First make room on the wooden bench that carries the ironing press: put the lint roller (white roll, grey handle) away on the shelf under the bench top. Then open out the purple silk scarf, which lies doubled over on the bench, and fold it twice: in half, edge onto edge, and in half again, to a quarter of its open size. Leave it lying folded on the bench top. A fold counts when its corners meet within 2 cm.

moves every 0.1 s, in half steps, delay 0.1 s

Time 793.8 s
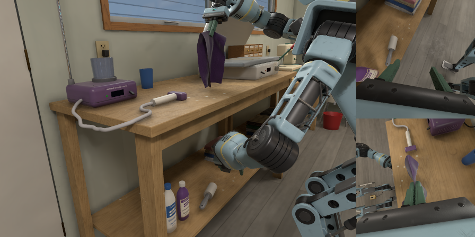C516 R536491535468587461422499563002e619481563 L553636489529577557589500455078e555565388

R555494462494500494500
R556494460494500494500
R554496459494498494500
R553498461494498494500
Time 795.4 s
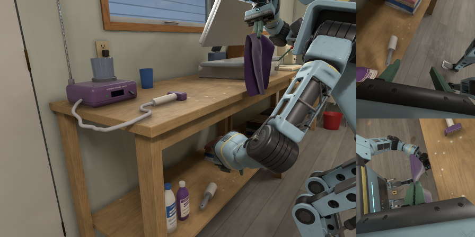C516 R579498503480585451424518562002e633491579 L553636489529577557589500455078e555565388

R501566498498500496500
R500566500e510538509
R500564500497500498500e512534508
R503564499
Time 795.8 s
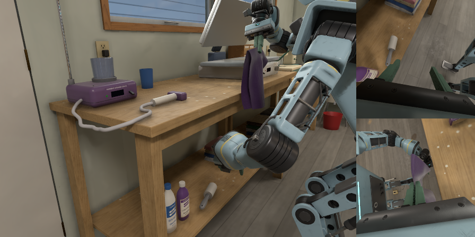C516 R580514503483584449424522561002e635502582 L553636489529577557589500455078e555565388

R501566498497500498500
R500566500498500496500
R500566500
R501562498498500499500
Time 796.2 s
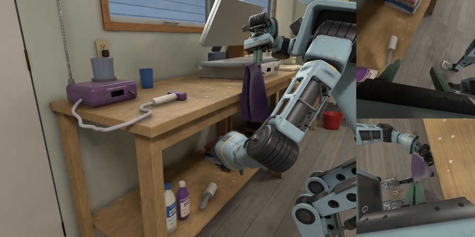C516 R580526503485584448425524561002e637509582 L553636489529577557589500455078e555565388

R503556499497500498500
R502546501
R500526500
hold
